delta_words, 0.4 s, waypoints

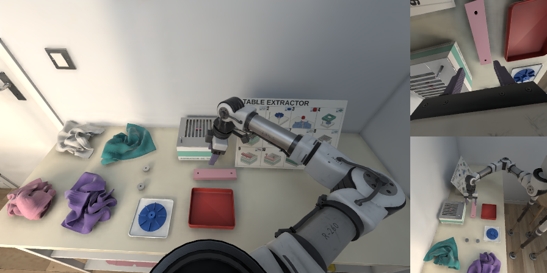R 25 555 444, -23 97 1, -1 0 -100, 65. Base. Head 2 46. Camera 677, 0 72 70, 100 0 0

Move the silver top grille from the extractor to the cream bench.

R left 59 up 19 away 80 tipleft 16 open 5 E500500
